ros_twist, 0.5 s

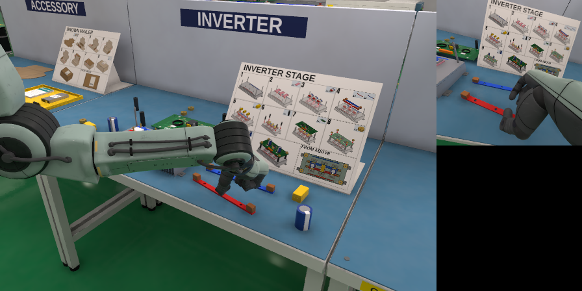R 520 -244 39, 7 37 -93, 98 -20 0, 12, tips 22 34 129, 24 79 131, 8 52 89, -13 48 80. Base. Camera -74 -586 517, 74 48 -46, 54 -84 0

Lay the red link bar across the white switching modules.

twist: {linear: {x: -0.001, y: -0.002, z: -0.081}, angular: {x: 0.00, y: 0.00, z: 0.00}}
gripper: {position: 0.012}
thumb: {thumb_x: 0.000, thumb_y: 0.000, thumb_z: 0.000}
index: {index_x: 0.000, index_y: 0.000, index_z: 0.000}
middle: {middle_x: 0.000, middle_y: 0.000, middle_z: 0.000}
ring: {ring_x: 0.000, ring_y: 0.000, ring_z: 0.000}
cmd_vel: {linear: {x: 0.000, y: 0.000}, angular: {z: 0.000}}
